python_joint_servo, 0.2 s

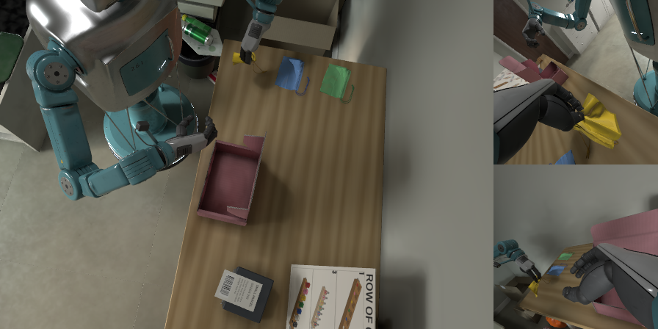R joints 51 32 -16 118 94 -78 47, 443 -70 1027, -46 76 -47, 86 52 0, 31, tips 15 24 124, 21 70 126, 4 71 125. L joints 32 86 -16 138 104 -60 -25, 362 247 903, 0 0 -100, -34 94 0, 0, tips 17 -45 122, 23 -56 126, 4 -51 123. Torso joints 200. Base. Camera 751 -344 1919, -14 28 -95, 76 64 8
right.servo_j([0.895, 0.557, -0.276, 2.066, 1.633, -1.356, 0.823])
right.gripper.move(0.031)
right.move_thumb(0.015, 0.024, 0.124)
right.move_index(0.021, 0.070, 0.126)
right.move_middle(0.004, 0.071, 0.125)
left.servo_j([0.555, 1.493, -0.286, 2.401, 1.809, -1.055, -0.433])
left.gripper.move(0.000)
left.move_thumb(0.017, -0.045, 0.122)
left.move_index(0.023, -0.056, 0.126)
left.move_middle(0.004, -0.051, 0.123)
torso.move(0.200)
base.move(0.000, 0.000, 0.000)

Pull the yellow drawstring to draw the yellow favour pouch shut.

right.move_middle(0.004, 0.070, 0.126)
left.servo_j([0.728, 1.428, -0.224, 2.390, 1.908, -1.242, -0.345])
left.move_thumb(0.020, -0.071, 0.107)
left.move_index(0.019, -0.033, 0.114)
left.move_middle(0.005, -0.043, 0.119)
